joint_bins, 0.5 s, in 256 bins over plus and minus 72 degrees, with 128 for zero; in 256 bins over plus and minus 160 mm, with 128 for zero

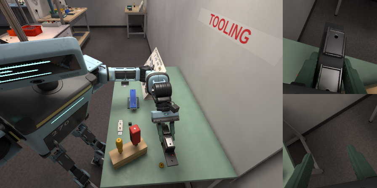R joints 96 70 -25 129 -95 103 41, 438 -340 1183, 63 10 -77, 17 -99 1, 58. L joints 106 43 -65 102 -96 66 3, 587 114 1073, 40 -56 -73, -81 -58 -1, 40. Torso joints 421. Base. Camera 620 -205 1590, -33 67 -66, 89 46 1

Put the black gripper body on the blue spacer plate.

128 128 128 128 128 128 128 135 128 128 128 128 128 128 128 69 128 81 153 145
